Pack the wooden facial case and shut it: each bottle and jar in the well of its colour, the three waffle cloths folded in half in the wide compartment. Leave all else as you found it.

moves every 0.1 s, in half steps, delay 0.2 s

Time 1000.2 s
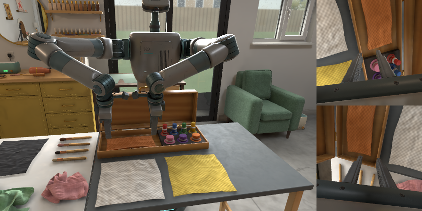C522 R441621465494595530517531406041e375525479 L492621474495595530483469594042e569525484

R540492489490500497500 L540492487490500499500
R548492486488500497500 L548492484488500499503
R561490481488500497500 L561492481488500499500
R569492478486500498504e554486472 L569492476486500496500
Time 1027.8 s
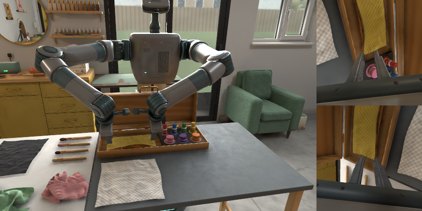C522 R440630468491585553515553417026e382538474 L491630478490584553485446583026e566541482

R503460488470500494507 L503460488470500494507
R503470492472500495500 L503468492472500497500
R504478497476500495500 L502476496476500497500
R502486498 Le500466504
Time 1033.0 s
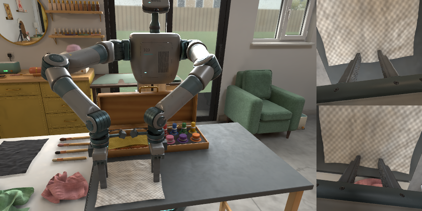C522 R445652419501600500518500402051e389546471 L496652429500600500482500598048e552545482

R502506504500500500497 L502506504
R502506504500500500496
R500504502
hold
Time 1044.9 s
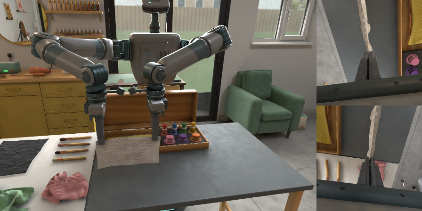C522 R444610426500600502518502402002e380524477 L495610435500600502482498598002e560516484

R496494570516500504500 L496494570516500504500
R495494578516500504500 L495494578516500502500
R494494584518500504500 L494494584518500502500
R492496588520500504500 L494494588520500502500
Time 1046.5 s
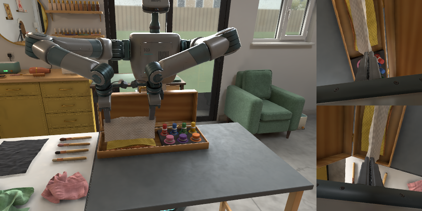C522 R438610477493592539516540410002e369525484 L490610486493592540484460590002e570519485

R486516583518500504500 L488518583516500504500
R489518575516500504500 L489518575516500502500
R490518567514500504500 L490518567514500502500
R493516556512500503500 L493516556514500502500
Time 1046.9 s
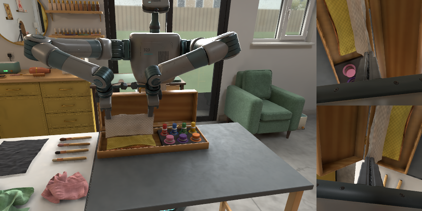C522 R436612491492587548516549414002e366527486 L487612500491587548484451586002e571523484

R495514546512500501500 L495514546512500503500
R496510534 L496512534
R497508524506502501500 L497508524506500503500
hold
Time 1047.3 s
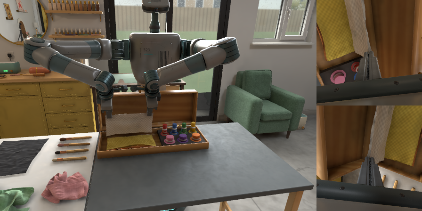C522 R434615501490583554515555418002e365530486 L485615510491583555485444582002e570528484

L501500510
R501498506
R502498504
hold
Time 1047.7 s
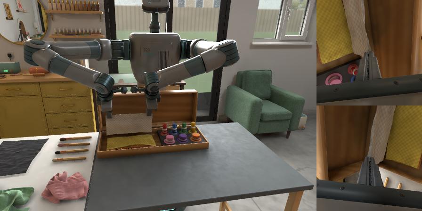C522 R434617503490582556514557419002e364532487 L485616512490582557485442580002e570530483

hold
hold
hold
hold
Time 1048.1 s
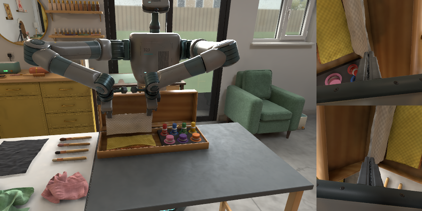C522 R434617503490582556514557419002e364532487 L485616513490582557485442580002e571530483

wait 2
R502500502e504496497 L502502502
R502504502e507496495 L502506502
R502510502 L502512500
R500514500 L502514500
R500518498 L502518498
R503522494 L503522494
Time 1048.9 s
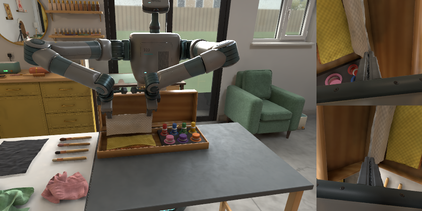C522 R434617503490582557514557419002e364531486 L485617513490582557485442580002e571531483

R503520488 L503522488
R506520481 L506520483e494508499
R507516477e514508488 L507516477e496508500
R507514475500498500500 L507514473e496508500
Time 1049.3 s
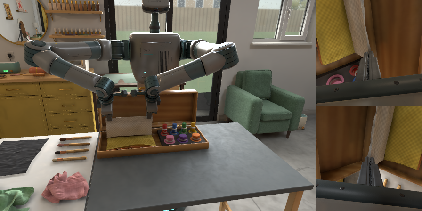C522 R434621502490582557514558419002e365533486 L485621511490582557486442580002e570533483

R507512473 L507512473e498514498
R507516475 L507516475e498518500
R507516475 L507518477e496520498
R505520476 L507520477498500498500e496522498
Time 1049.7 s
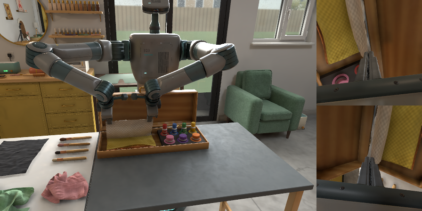C522 R434624498490582557515558420002e367535484 L486623507490582557485442580002e570534483

R505518476 L505518476e496516498
R505520476 L507520477
R507520477 L507520477
R507518477 L507520477
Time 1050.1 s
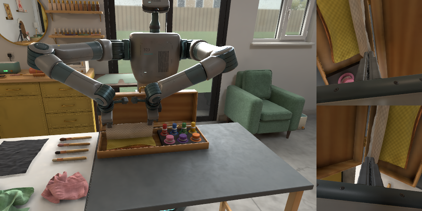C522 R435627494490582557515558420002e370536482 L487626503490582557485442580002e569537483

R507520477 L507522477
R507520477 L505522476
R505520478 L505522478
R505520478 L505522478
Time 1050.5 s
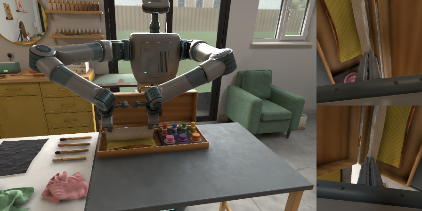C522 R436630490490582557515558420002e372538480 L488630499490582557485443580002e568540483

R505522478 L507522479
R507522479 L507520479
R507522479 L507522479
R507522479 L506522481
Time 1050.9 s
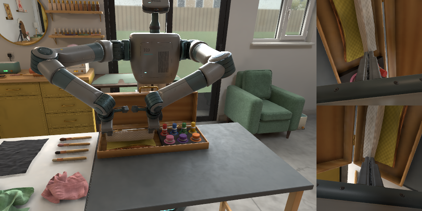C522 R437634486490582557515558420002e375540479 L488634495490582557485443580002e567543483

R505522478 L504522480
R504522480 L504522480
R504522480 L505522478
R506522481 L506524481
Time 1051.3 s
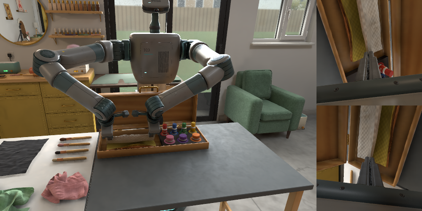C522 R437638482490582557515558420002e377542477 L489638491490582557485442580002e566546483

R506522483 L506522483
R506520485 L506520485
R504516486 L504516486
R503510490 L503512490
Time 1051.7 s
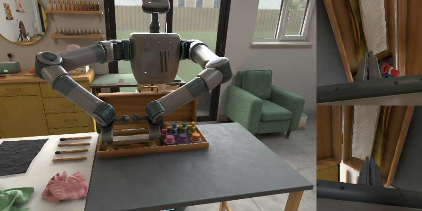C522 R438642478490582557515558420002e380545476 L489642487490582557485442580002e565549483

hold
R502502500
hold
hold
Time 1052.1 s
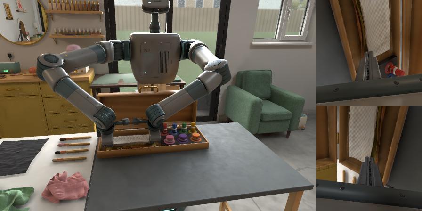C522 R438644476490582557515558420002e382546475 L490644485490582557485443581002e564551483

hold
R502498502500500500514 L502498502500500500514
hold
hold
hold
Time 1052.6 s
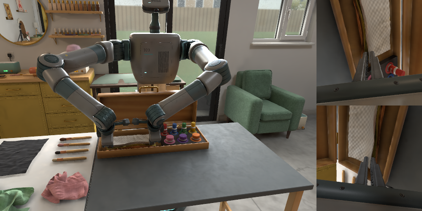C522 R438644476490582557515557419017e382546475 L490644485490582556485443581016e564551483

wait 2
R500494500 L502496500
R502490498 L502492496
R503486492 L503488492
R503482490 L503482490
R504476486e511486493 L504478486
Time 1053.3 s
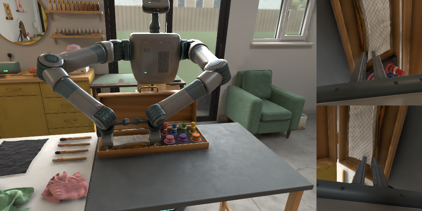C522 R438644476490582557515558420016e382546475 L490644485491582557485443581016e564551483

R504472484 L506472485
R504466480 L506466483
R506460481 L506460481
R507454479 L505454476
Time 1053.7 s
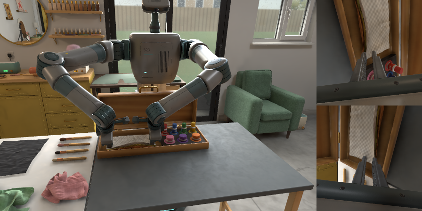C522 R439640473490582556515557419016e382544474 L490640482491582557485443581016e564549483

R507448477498500500504 L505448476498500502504
R507442475492500499500 L505444476492500499500
R507440475486500498506 L507440477486500498506e508444499
R507440479478500497500 L507440479478500497500e508432499
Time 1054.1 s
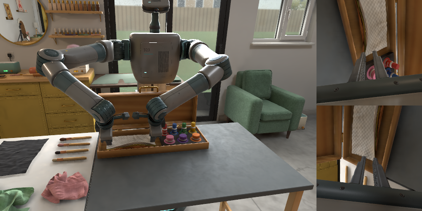C522 R440633469490582556515557419020e383541474 L491633478490582556485443581020e564545482

R504444482472500497507 L506446483472500497507e512428501
R504452486470500494500 L504452486470500496500e515426506
R503460490470500494507 L503460490470500496506
R503470492472500495500 L503468492472500497500
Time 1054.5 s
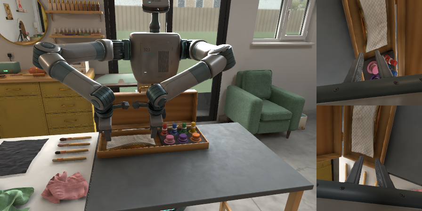C522 R440624465491588546516547413033e380534475 L492624475492588546484453587033e566535482

R503476494476500497500e476476517 L502478496476500497500
R502486498484500498500e487480510 L502486500
L502492500492500499500
hold
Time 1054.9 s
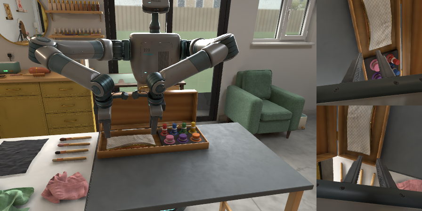C522 R441620464494594532517533407040e374529479 L492620473493594532483467593039e568524484

hold
L502498502
hold
R500494502 L502494504
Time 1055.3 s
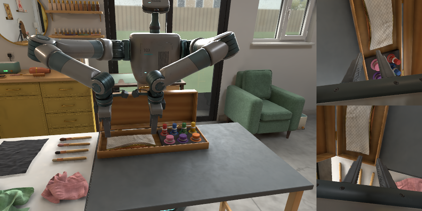C522 R441619464494595530517531406040e373527480 L492619473494595530483469594039e569522484

R498488502498500500500 L502486504
R494476501 L501472506498500500500
R488464501496500500500 L501456510
R482448500494500499503 L502440516496500500500
R476436499492500499500 L501424524496500498500
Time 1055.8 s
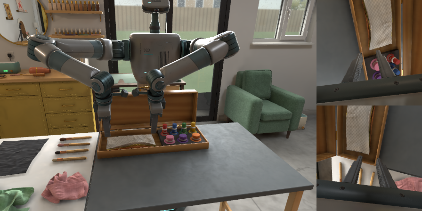C522 R440618464494595530517530406040e373526481 L492618473494595530483469594039e569521484

R470426498490500499500 L500412530494500497500
R464426500490500499500 L498408536
R460428499490500499504 L497410542494500499500
R456432501490500497500 L497414546494500499500e507432523
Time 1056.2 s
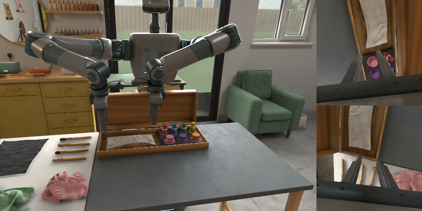C522 R437609463495596526517526405043e368523485 L492607476495596528483472594039e570513486

R454438500490500499500 L498416552494500499500e507430525
R451444502490500499500 L497416558496500500500
R447448504490500499504 L496416568496500500500
R445452505490500499500 L495420574496500500500
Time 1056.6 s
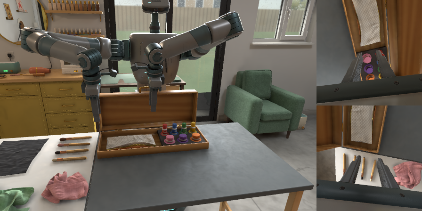C522 R430598463497598520517521404047e360519492 L491593482495597524483475595039e572502490

R441452509490500499500e453496555 L494424582494500497500
R436456512490500499500e453496559 L492432588
R434458516490500499503 L491444592494500497497
R429460518490500499500 L489460591
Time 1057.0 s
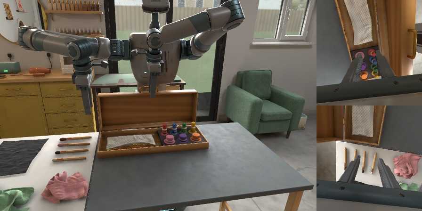C522 R421590463497599515518515403051e352518501 L490580493496598521483478596039e573490495

R427462519490500499500 L489476591496500500500e481454524
R423464521490500499500 L487492591496500500500
R420470525490500499504 L487502593496500500500
R420474527490500499500 L487512593494500499500
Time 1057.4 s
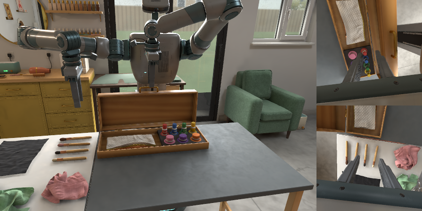C522 R409584465499600509518509402054e344519512 L488573507497598518482482597036e571481500

R424478527490500499500 L487518589
R433484524492500499500 L489522579496500500500
R445488520494500499500 L492522564
R462492514 L495518546
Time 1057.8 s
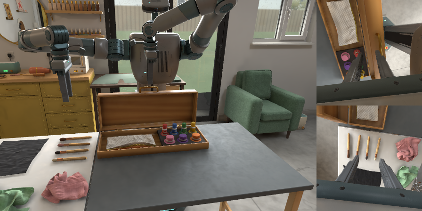C522 R396580469500600503518503402058e336524525 L486574522497599515482485597036e565474503

R477494509498500502500 L498512530500500500500
hold
hold
R500498504 L502500504
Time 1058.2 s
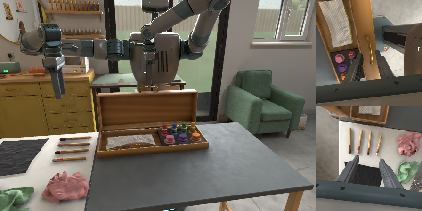C522 R389579471501600500518500402058e332528532 L484577530498599514482486597036e560472504

hold
hold
L502504504
L502510504e490500501
L501520506e484502498
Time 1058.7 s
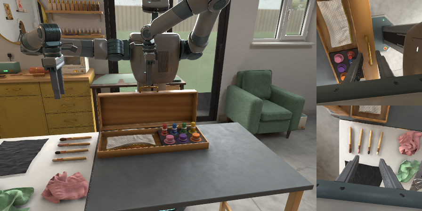C522 R388579472500600500518500402058e332528532 L484578531498599514482486597036e559472504

L501528508e481506494
L499536508
L499542508
L501538508
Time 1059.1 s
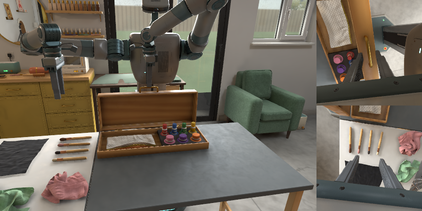C522 R388579472500600500518500402058e332528532 L484581532498599514482486597036e557472504

L501530506
hold
L502506504
hold
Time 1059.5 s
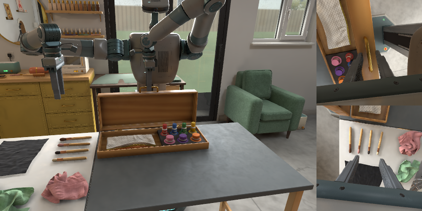C522 R388579471500600500518500402058e332528532 L484587532498599514482486597036e554474502

L502500504500500500497
hold
L502500502500500500497
hold
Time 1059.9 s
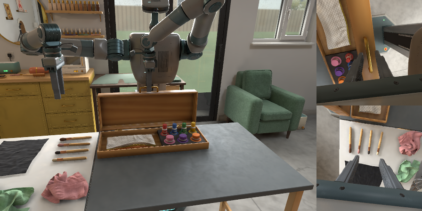C522 R388579472500600500518500402058e332528532 L484588533498599514482486597033e553475502

L502498502498500500497
hold
L502498502500500500497
hold
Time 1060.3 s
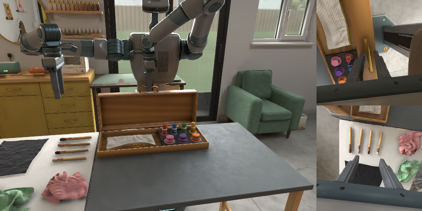C522 R388579471500600500518500402058e332528532 L484588532498599514482486597027e553475502

L502498502500500500497
hold
L502498502500500500497
hold
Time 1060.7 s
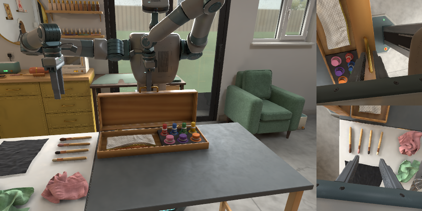C522 R388579471500600500518500402058e332528532 L484588532498599514482486597021e553475502

L502500502500500502497
hold
L502500502500500500497
hold
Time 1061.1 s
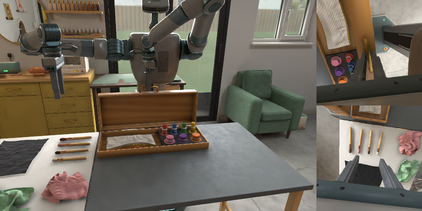C522 R388579472500600500518500402058e332528532 L484588532498599514482486597015e553475502

L502498504500500500497
hold
L502498504498500500497
hold
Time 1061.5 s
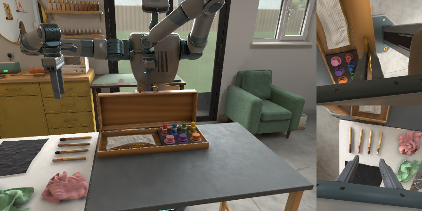C522 R388579471500600500518500402058e332528532 L484588532498599514482486597010e553475501

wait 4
L502498502
L502498496502500500500
L503496492
L503496488504500502500
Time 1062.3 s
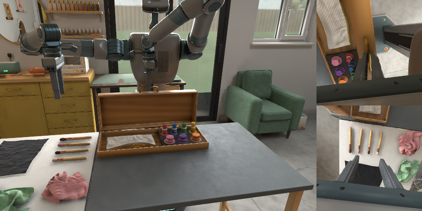C522 R388579471500600500518500402058e332528532 L484588532498599513482486597010e553474502

L504496486
L504496484
L504496484502500500500
L504496486502500500500
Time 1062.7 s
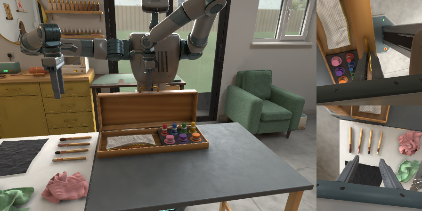C522 R388579472500600500518500402058e332528532 L484588531498599515482484597010e555476501

L504498486502500500500
L504498486502500502500
L504498484
L504498484502500500500
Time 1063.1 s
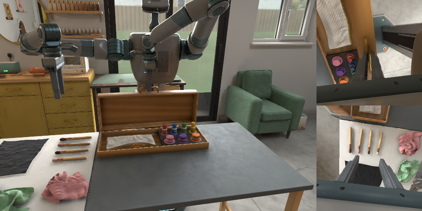C522 R388579472500600500518500402058e332528532 L484587529497598517482483597010e558478499

L504498486
L504498486502500500500
L504498486
L504498486502500502500
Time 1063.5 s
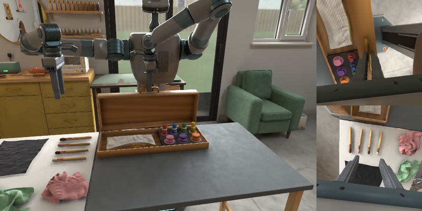C522 R388579472500600500518500402058e332528532 L485587526497598519482481597010e560480498

L504498486
L504498486
L504500486502500500500
L504500486
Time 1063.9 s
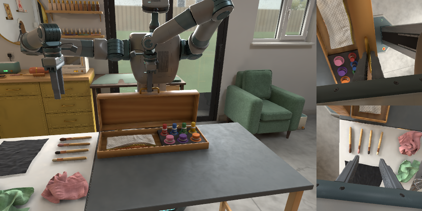C522 R388579472500600500518500402058e332528532 L485587524497598521482479596010e562482497

L504500486502500500500
L504500486
L504500486502500502500
L504500486
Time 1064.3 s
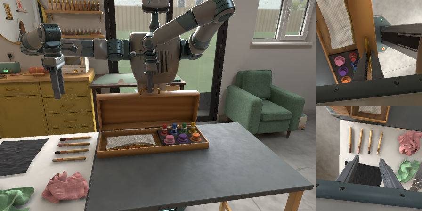C522 R388579472500600500518500402058e332528532 L486587522497597522482478596010e564484496

L503500490
L503500494
hold
hold
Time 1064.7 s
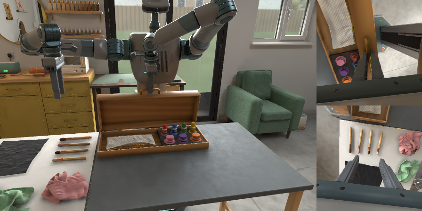C522 R388579472500600500518500402058e332528532 L486587519496597524482476596010e566486496

hold
L503500492502500500500
L504502482
L507502475504500500500
L507504473504500500500
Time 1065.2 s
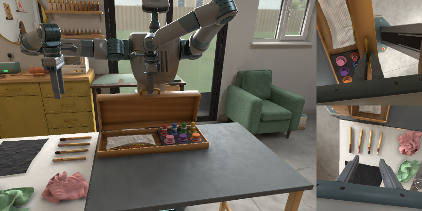C522 R388579472500600500518500402058e332528533 L486587519496597524482476595010e566486495

L507504473506500503500
L507506473e511520493
L505506472504500502500
L505506472504500500500
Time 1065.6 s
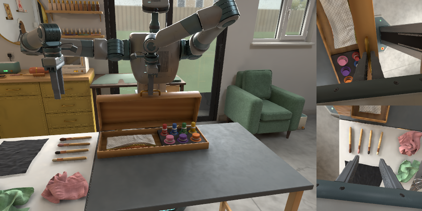C522 R388579471500600500518500402058e332528532 L487588515496596527482473595010e568490494

L505508472506500501506
L505508472
L505510472504500502500
L505510472504500502500
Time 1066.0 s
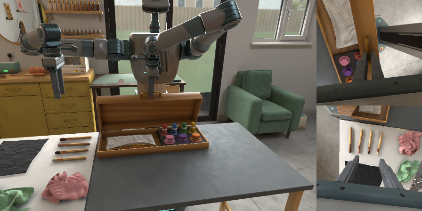C522 R388579472500600500518500402058e332528533 L488589510495595530483470594010e570493493

L505510474506500503500
L505510474
L505512474506500503500
L505512474
